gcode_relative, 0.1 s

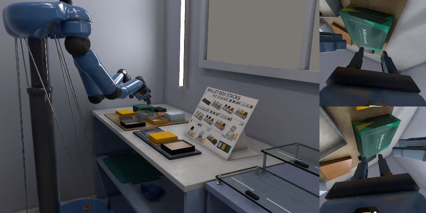R 528 371 103, 35 62 -70, -42 78 47, 32. L 504 480 105, 58 -21 -79, -8 95 -31, 51. Base. Camera 95 -1646 513, 25 95 -21, 97 -25 1

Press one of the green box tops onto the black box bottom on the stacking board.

T1 G91 G1 X-0.2 Y-0.9 Z-5.2 A0.1 B0.2 C-0.2 S32.5
T2 G91 G1 X-0.1 Y-0.4 Z-5.3
